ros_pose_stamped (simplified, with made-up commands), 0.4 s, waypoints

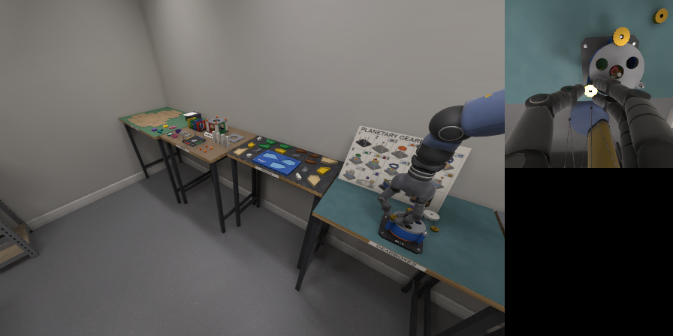R 495 -621 97, 0 1 -100, -82 -57 0, 12, tips 0 -18 177, 15 16 178, -15 17 178. Base. Camera 141 -24 614, 82 -15 -56, -18 -98 -1
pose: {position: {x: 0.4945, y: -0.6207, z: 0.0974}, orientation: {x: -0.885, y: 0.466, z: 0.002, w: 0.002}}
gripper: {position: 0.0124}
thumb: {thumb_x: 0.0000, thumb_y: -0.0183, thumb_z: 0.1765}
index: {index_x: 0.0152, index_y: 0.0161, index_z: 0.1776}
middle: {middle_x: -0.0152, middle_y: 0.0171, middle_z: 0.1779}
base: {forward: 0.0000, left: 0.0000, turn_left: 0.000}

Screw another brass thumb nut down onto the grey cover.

pose: {position: {x: 0.4946, y: -0.6223, z: 0.0976}, orientation: {x: -0.640, y: 0.768, z: 0.004, w: -0.001}}
gripper: {position: 0.0000}
thumb: {thumb_x: 0.0000, thumb_y: -0.0084, thumb_z: 0.1730}
index: {index_x: 0.0152, index_y: 0.0113, index_z: 0.1761}
middle: {middle_x: -0.0152, middle_y: 0.0097, middle_z: 0.1757}
base: {forward: -0.0001, left: 0.0000, turn_left: 0.000}
